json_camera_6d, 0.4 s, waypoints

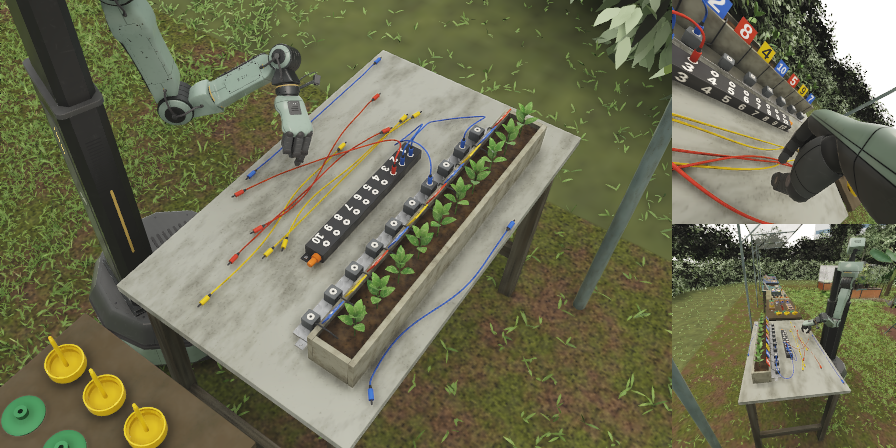R -112 -185 1924, -17 80 58, 37 60 -72, 7, tips 19 37 148, 21 74 150, 8 52 89, -13 48 80. Base. Camera 2270, 0 -63 -77
{"arm": {"position": [-0.112, -0.185, 1.924], "rotation": [0.916, -0.090, 0.392, 0.365, 0.595, -0.716], "gripper": 0.007, "thumb": [0.019, 0.037, 0.148], "index": [0.021, 0.074, 0.150], "middle": [0.008, 0.052, 0.089], "ring": [-0.013, 0.048, 0.080]}, "base": [0.000, 0.000, 0.000]}

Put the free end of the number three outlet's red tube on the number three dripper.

{"arm": {"position": [-0.198, -0.153, 1.921], "rotation": [0.642, 0.139, 0.754, 0.602, 0.518, -0.608], "gripper": 0.007, "thumb": [0.019, 0.037, 0.148], "index": [0.021, 0.075, 0.150], "middle": [0.008, 0.052, 0.089], "ring": [-0.013, 0.049, 0.079]}, "base": [0.000, 0.000, 0.000]}
